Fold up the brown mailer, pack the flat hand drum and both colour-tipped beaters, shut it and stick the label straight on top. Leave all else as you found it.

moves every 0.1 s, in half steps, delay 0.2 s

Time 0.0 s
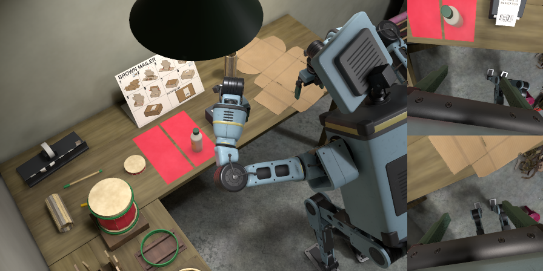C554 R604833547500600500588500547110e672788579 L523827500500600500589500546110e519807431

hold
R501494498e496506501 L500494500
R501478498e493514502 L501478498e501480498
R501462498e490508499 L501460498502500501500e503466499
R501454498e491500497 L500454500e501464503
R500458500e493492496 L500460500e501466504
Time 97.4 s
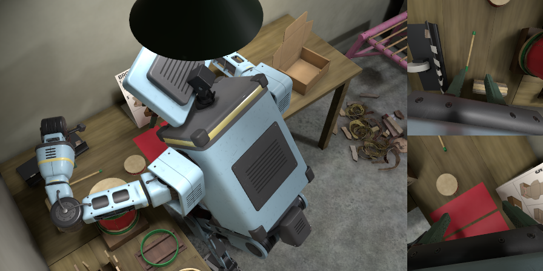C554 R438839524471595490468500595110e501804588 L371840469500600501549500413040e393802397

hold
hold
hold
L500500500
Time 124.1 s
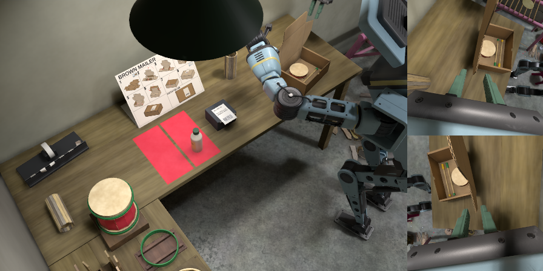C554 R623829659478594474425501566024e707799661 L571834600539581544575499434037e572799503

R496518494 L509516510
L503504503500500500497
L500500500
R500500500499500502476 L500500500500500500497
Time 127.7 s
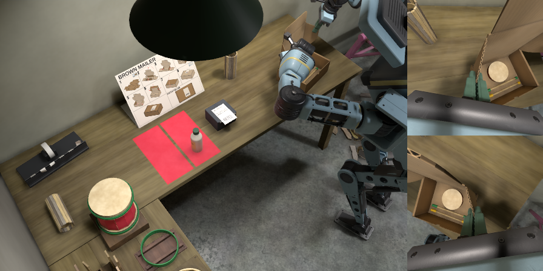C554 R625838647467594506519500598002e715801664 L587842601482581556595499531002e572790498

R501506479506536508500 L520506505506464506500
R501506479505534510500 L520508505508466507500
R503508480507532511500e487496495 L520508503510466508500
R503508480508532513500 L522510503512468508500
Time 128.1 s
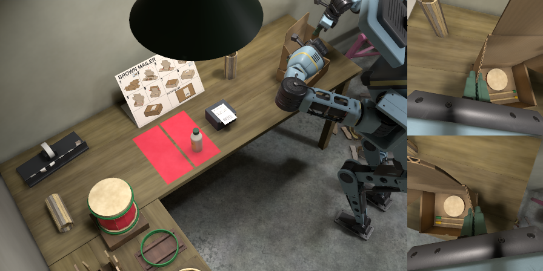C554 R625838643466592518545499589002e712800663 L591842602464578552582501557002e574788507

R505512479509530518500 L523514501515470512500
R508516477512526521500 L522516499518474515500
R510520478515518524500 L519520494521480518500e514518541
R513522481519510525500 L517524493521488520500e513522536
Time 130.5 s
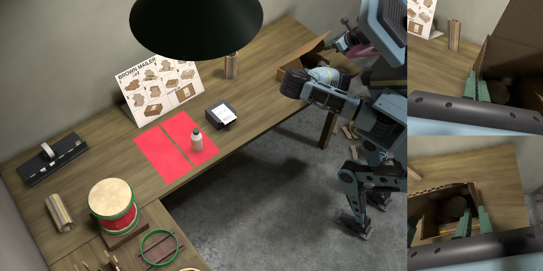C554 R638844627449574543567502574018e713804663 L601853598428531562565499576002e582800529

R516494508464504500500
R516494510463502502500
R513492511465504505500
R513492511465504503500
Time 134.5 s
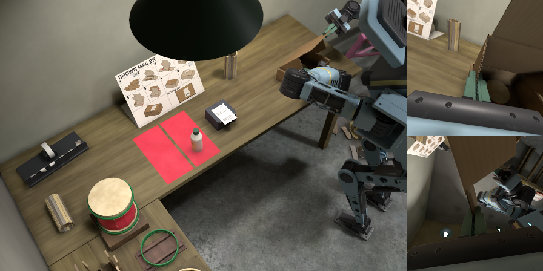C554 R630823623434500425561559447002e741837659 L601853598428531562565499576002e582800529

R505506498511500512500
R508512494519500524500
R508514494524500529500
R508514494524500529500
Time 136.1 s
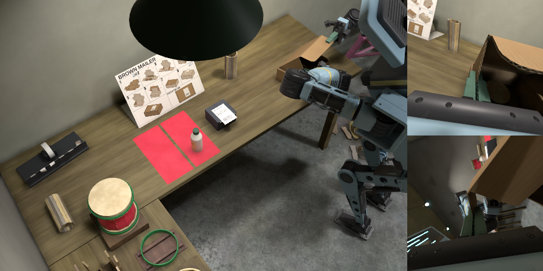C554 R634833620435500424499600501002e744850652 L601853598428531562565500576002e582800529

R497516503525502532500
R497516503524502529500
R496514505524502529500
R494514504524502529500e495514490
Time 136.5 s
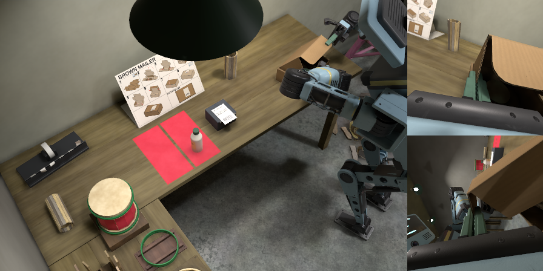C554 R634836620435501424477595520002e743854649 L601853598428531562565500576002e582800529

R494514504525502532500e493512489
R494510504522502529512
R503492499509502511500
R510474495495502496520
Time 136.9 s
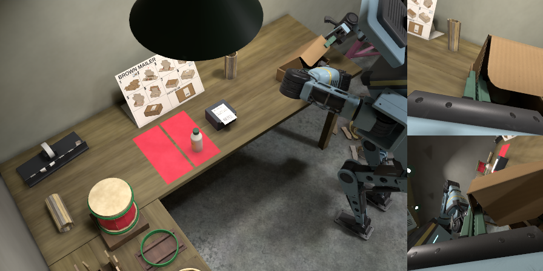C554 R633839621435501424458583537002e741857647 L601853598428531562565500576002e582800529

R516468501494500494500
R524468517
R543478547
R558490566502498501540
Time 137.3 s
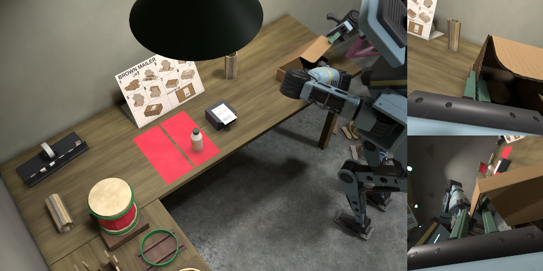C554 R635834621434500425458583537028e742856647 L601853598428531562565500576002e582800529

R532492553512492502540
R495490528521486505540
R476486515527484507540
R476486515528484505540
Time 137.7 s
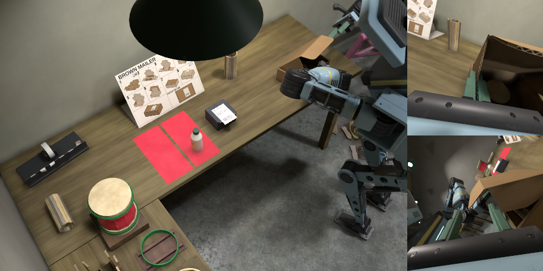C554 R643831632437504422455580541063e748852650 L601853598428531562565500576002e582800529

R477488518528482505500
R479488518530482506500
R477486518530484506500
R478488516528484505500
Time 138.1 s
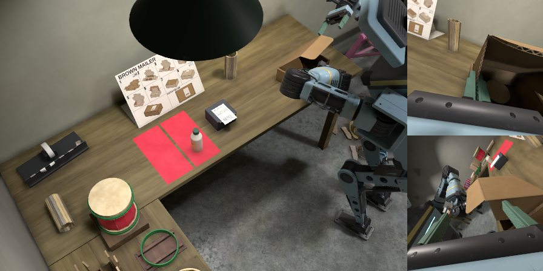C554 R638828636447519417446568550110e735846654 L601853598428531562565500576002e582800529

R477494507526486505500
R475498493521488505500
R472512469e475494498
R468522447
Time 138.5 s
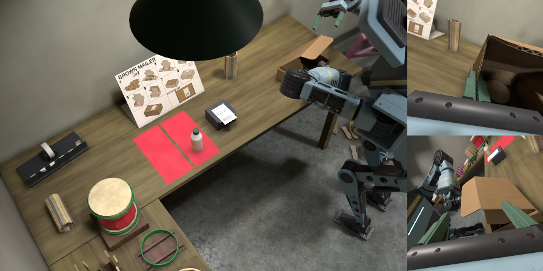C554 R633826639456534417437555555110e723839657 L601853598428531562565500576002e582800529

R467528436500500500500
R471530437504500501469
R481534462511500512500
R493536489518500523500
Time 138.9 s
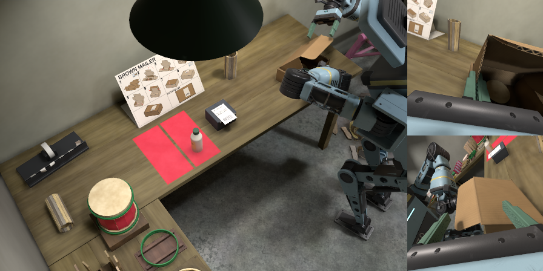C554 R626831627457536417436553556110e718840655 L601853598428531562565500576002e582800529

R497530501523500527500
R499526502525500526491
R499520504523500525500
R497518503521500524490
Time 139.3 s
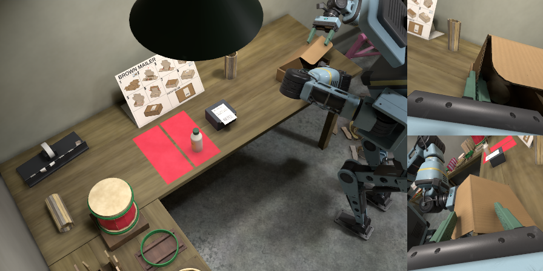C554 R624837624451539423429532562074e719845653 L601854598428531562565499576002e582800529

R496516505520500522500
R496514505519500519490
R496514507518500517492e515504501
R496512505514500515500e512502502
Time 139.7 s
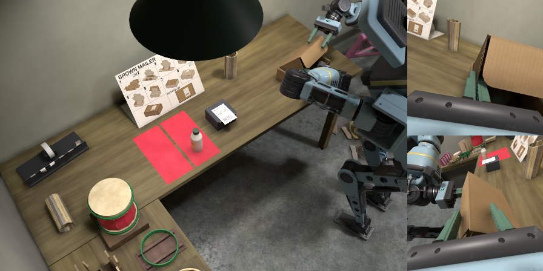C554 R623839625443541429425509565056e723847652 L601854598428531562565499576002e582800529

R497510503509500510500
hold
R499506502
hold
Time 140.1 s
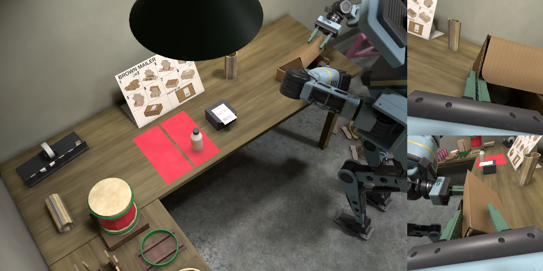C554 R622840626439541432425496566053e725848652 L601854598428531562565499576002e582800529

hold
hold
L500500500500500500512
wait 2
L502498501
L508502496499500497500
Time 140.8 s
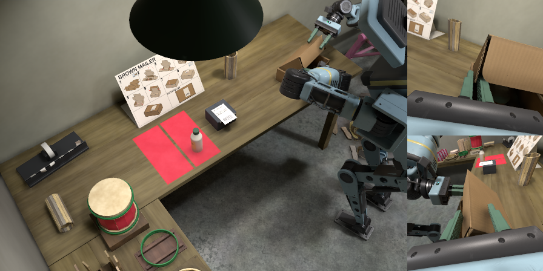C554 R622840626439542433425496566053e725848653 L601854598428531562565499576014e582800529

R500506500501500498500 L518506485496500494500
L525510477492500491500
L527512476491500490500e501504503
L512510472494494494500e500506500
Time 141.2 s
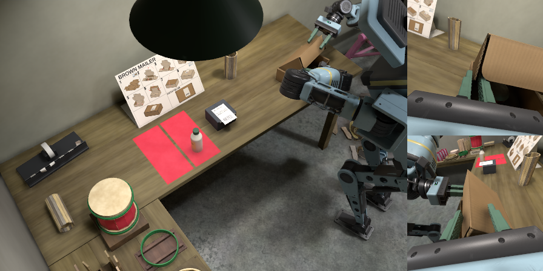C554 R622840626439542432425496566053e725848653 L603854596429533562565499576014e582801529

L484504467497484497500e493506489
L465502460499478497500e488506479
L461502459500478500500e490506480
R505510498505500504500 L457500466500482500500e486500472
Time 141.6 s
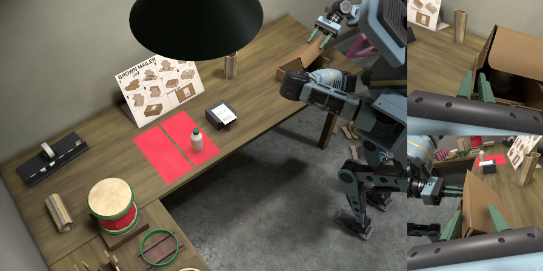C554 R622841626439542433425496566053e725848652 L605856590427540556561499579014e581802528

R511522491516500516500 L447496476e480488455
R517532487523502525500 L439492479e476478441
R519536488524502527500 L439492481e480478440
R517538489524500527500 L439492481e483478439
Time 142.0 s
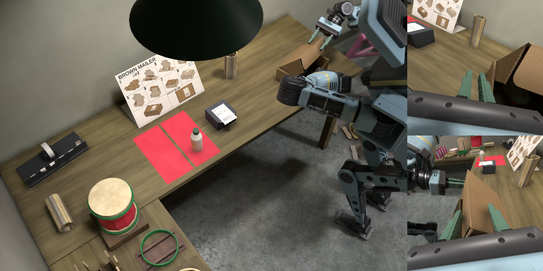C554 R623842625437542435425488565053e728850652 L595855583421540547551499586014e578802521

R514540490524500527500 L439492481e485480438
R511540491524500527500 L454492486
R511542493524500527500 L479498493
R510532495516500516503
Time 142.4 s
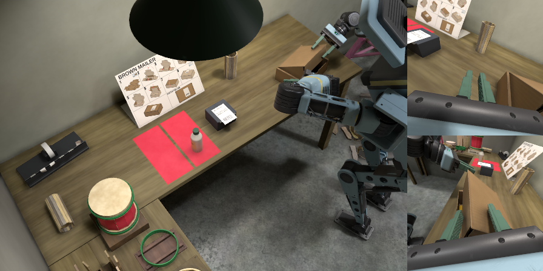C554 R627850622428538443431460560053e738856648 L581854578421540547551499586014e573797507

R507516498501500498500
R504506499490500486500
R503502499487500483500
R503502497484500480507
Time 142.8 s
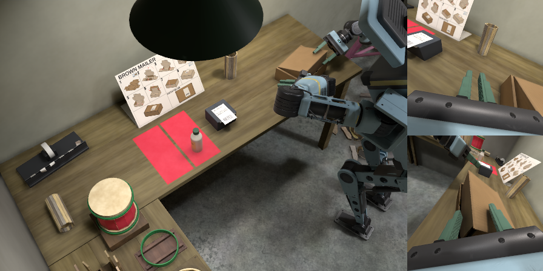C554 R629855620423535447437446555057e743859644 L579853578421540547551499586014e573796504

R506502494479500476500
R509504492477500473510
R511508491477500473500
R511510491479500474503
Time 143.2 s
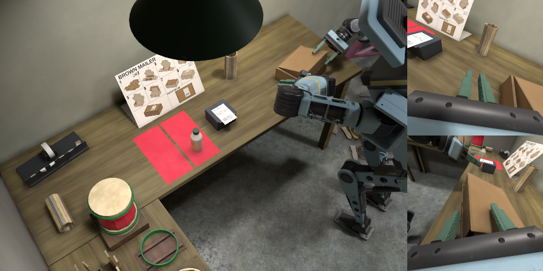C554 R630855619428539442430463561065e741858646 L579853578421540547551499586014e573796504

R509514492479500474500
R506520496481500476500
R503528497483498482500
R501526498489498488500
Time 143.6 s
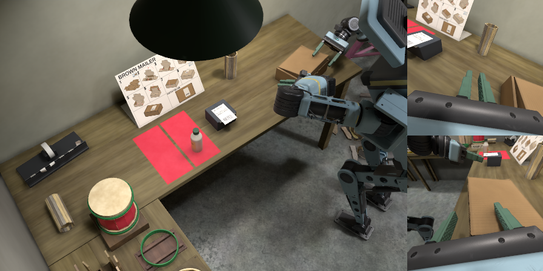C554 R632857618436542436426487566078e740857647 L579853578421540547551499586014e573796504

hold
R500506500
hold
hold
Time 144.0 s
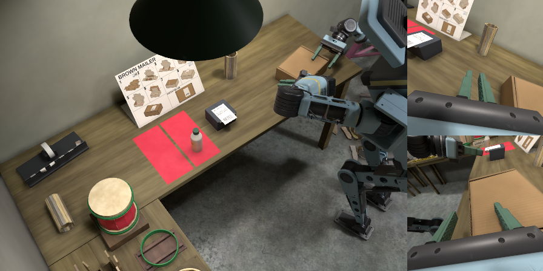C554 R632861617440542431424500565078e738858646 L579853578421540547551499586014e573796504

R500484500 L484498486492506510516
R499462502501500496460 L469496473484514522500e493494458
R496452505506500494460 L465496467479516524500e490498442
R495462509511500491460 L465496467479516524500e494506439
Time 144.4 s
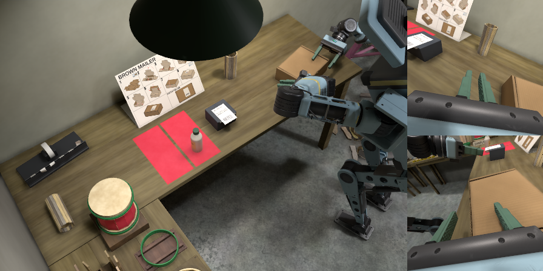C554 R632860617441542431424500566078e738857647 L577853577421539547552503585022e572796502

R490474516518500485460 L464496469481516525500e494510430
R488484521524500481460 L464498469479518524500e499512428
R485488525527500477466 L465498467479518524500e503510425
R487490525527500477500 L467496467481516523500e505508424
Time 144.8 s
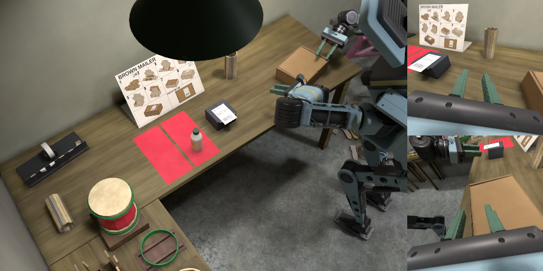C554 R631852619444552435425500566034e733851652 L569852569420531552560526576030e571797489

R486488527527498477500 L466496469481516523500e510510423
R487488525527498477500 L466496469479516524500e514512422
R487486525527500477500 L465498467479516524500e518512422
R489486526527500477500 L465496467481516523500e523512421
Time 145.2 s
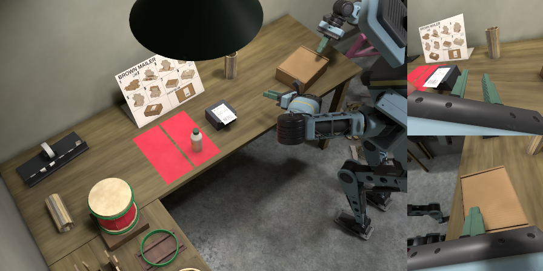C554 R628850625455572447424500565000e722841656 L562851563423525558562548562030e572799472

R489488526527500477500 L466498469481516523500e526516424
R488484528529500478500 L466496469479518524500e532516426
R488484528527500477500 L467498467479518524500e533514433
R489486526527500477500 L467498467481516523500e533514440
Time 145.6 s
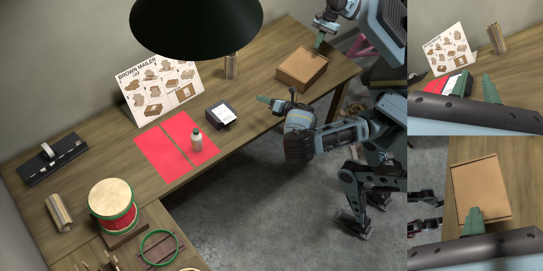C554 R625847631469588463424500565000e711831658 L554851556426521564558567546030e577802455

R488486528527498477500e455442495 L467498467481516523500e534514444
R489484526524500481500e461436495 L467498467480516523500e535512448
R494488517517500489500 L469496468479516524500e535512455
L469498468481518525500
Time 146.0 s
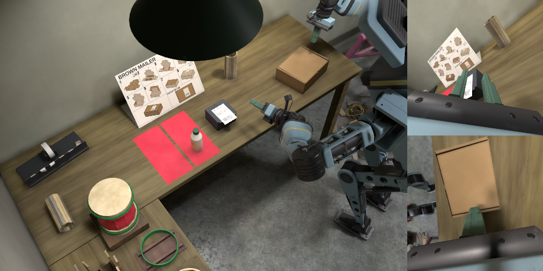C554 R623844637485597482424500565000e700819657 L547850549431518571549583527030e584805442

L467498467481518523500
L466498469480516523500
L469498468479516524500
L469498468481516525500
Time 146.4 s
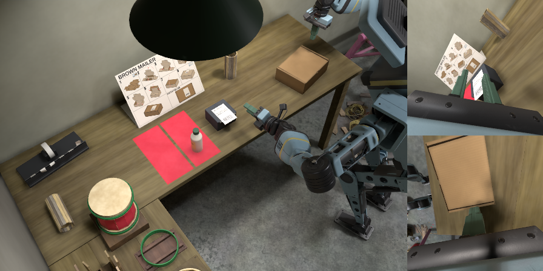C554 R622842639490599489424500565000e698814657 L540850542438517577535593508030e591806433

L467498467481516523500
L470500471482516521500
L481500481488510515500
hold
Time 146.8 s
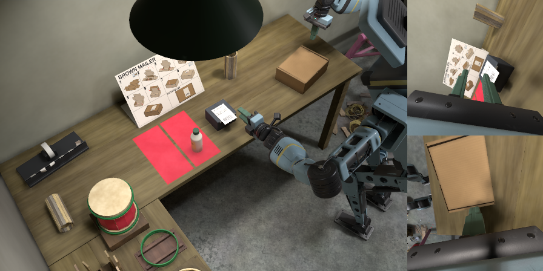C554 R622842639490599489424500565000e698814657 L533850535445518581517598490030e595806428

hold
hold
L494534504
L490568509
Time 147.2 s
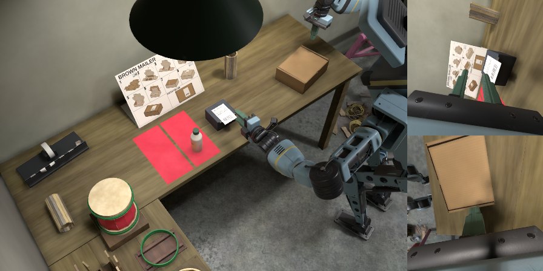C554 R622842639490599489424500565000e698814657 L530850532447519583510598484030e596806427

L487574514500502500500
L486560516
L485538520
L481520523
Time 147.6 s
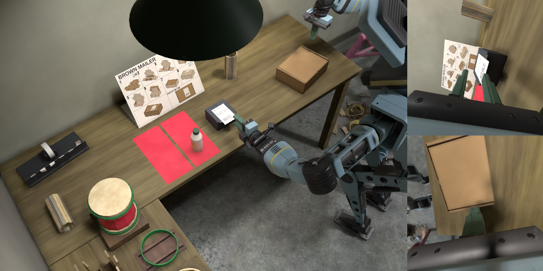C554 R622842639490599489424500565000e698814657 L528861534448518583510598484030e590808434

L481508525
L483504524
L488500515
hold
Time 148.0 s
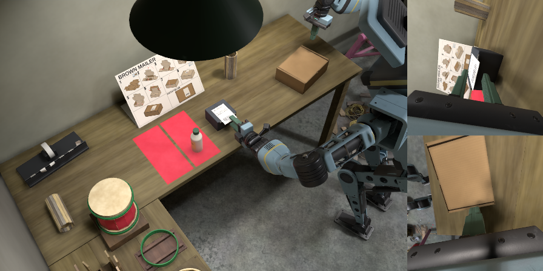C554 R622842639490599489424500565000e698814657 L524867539448518583509598484030e585809441

hold
L501500498500500500470
hold
L500500500
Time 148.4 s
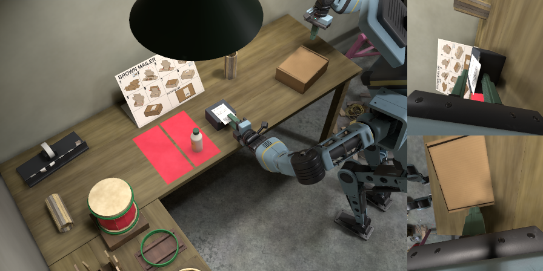C554 R622842639490599489424500565000e698814657 L523867541448519583510598484030e584810443

hold
hold
L500504500498500499500
hold
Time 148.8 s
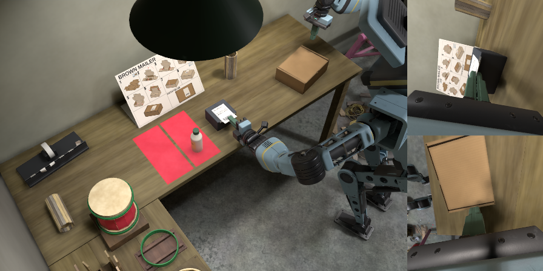C554 R622842639490599489424500565000e698814657 L523866541448518583510598485000e584809443

hold
L500490500
L499476502
R500498500 L499462502
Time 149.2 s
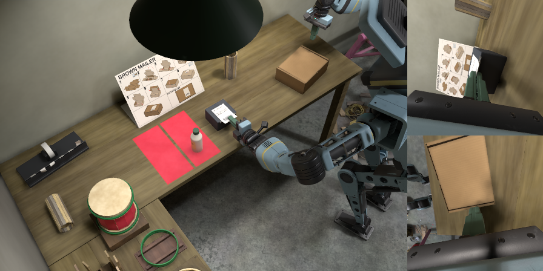C554 R622842639490599489424500565000e698814657 L523866541448518583510598485000e584809443

L499460502
L497448503
L502436507
L512432515
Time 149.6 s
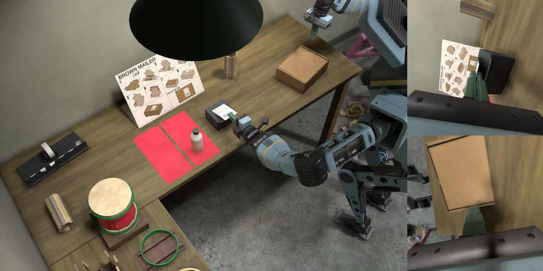C554 R622842639490599489424500565000e698814657 L523859541448519583510598484000e586808440

L524434523
L539450534500498500500e498480499
L559474550500496500500e487482514
L574492561499494502500e480492529
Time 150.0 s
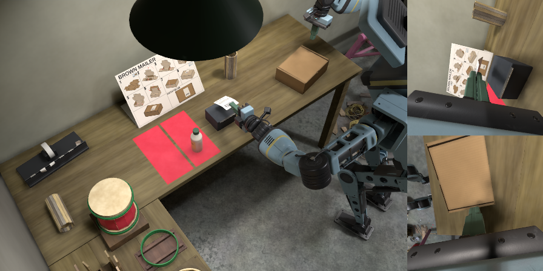C554 R622842639490599489424500565000e698814657 L525845544448519583510598484000e588805436

L580504563500494500500e474502540
L585504565500494500500e468502550
L585504565500494500500e463502564
L584502565502494501500e461498577
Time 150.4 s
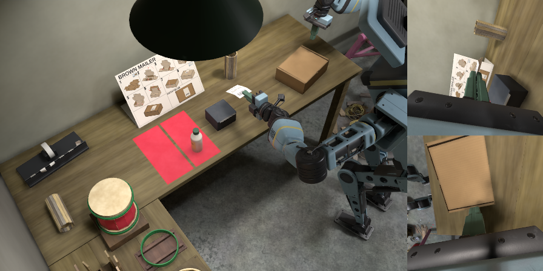C554 R622842639490599489424500565000e698814657 L540842557445518581510598485000e584803441

L584502565502494501500
L585500567502494501500
L583502566500494500500e469508616
L584502565500494500500e476506625
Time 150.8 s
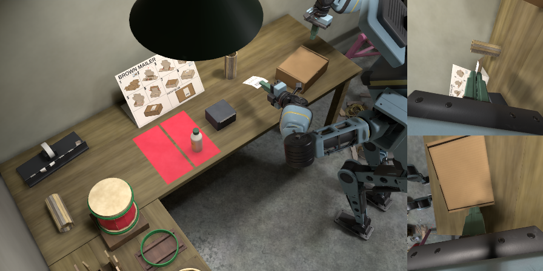C554 R622842639490599489424500565000e698814656 L559842571441518579510598486000e576803458

L584500565502494501500e486512628
L585500565502494501500e497522632
L584502565500494500500e512528633
L584500565500494500500e523526630
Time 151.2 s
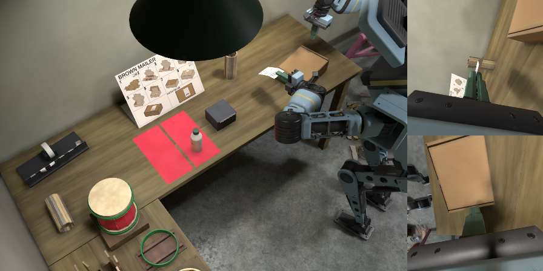C554 R622842639490599489424500565000e698814657 L578842585438517576511599487000e571805485

L585500567502494501500e534526630
L583502566502494501500e544528623
L584502565500494500500e554528614
L584500565500494500500e563526606
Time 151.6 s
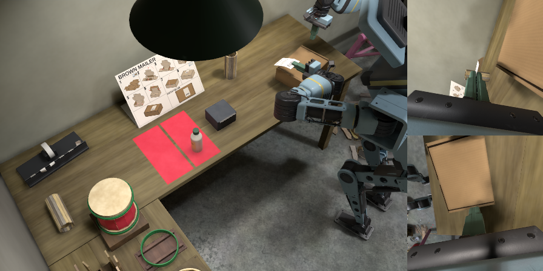C554 R622842639490599489424500565000e698814657 L597842600434516573511599488000e575811514

L585500565502494501500e569524600
L569502551500496500500e559518575
L536500525
L507500504500500500500
